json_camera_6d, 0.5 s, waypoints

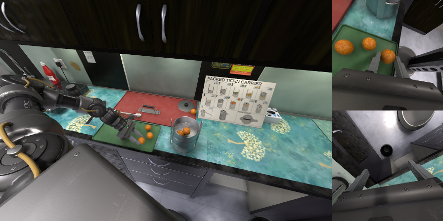R 605 313 152, 0 72 69, -84 -38 39, 110. L -154 168 695, 67 66 34, -18 59 -79, 39. Base. Head 33 44. Camera 658, 0 -72 -69
{"right": {"position": [0.605, 0.313, 0.152], "rotation": [-0.540, 0.585, -0.606, -0.842, -0.375, 0.388], "gripper": 0.110}, "left": {"position": [-0.154, 0.168, 0.695], "rotation": [0.721, -0.465, -0.513, -0.183, 0.587, -0.789], "gripper": 0.039}, "base": [0.000, 0.000, 0.000], "head": [0.570, 0.768]}

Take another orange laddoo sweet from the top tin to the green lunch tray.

{"right": {"position": [0.605, 0.313, 0.152], "rotation": [-0.540, 0.585, -0.605, -0.842, -0.375, 0.388], "gripper": 0.110}, "left": {"position": [-0.155, 0.184, 0.710], "rotation": [0.671, -0.503, -0.545, -0.191, 0.593, -0.782], "gripper": 0.033}, "base": [0.000, 0.000, 0.000], "head": [0.570, 0.768]}
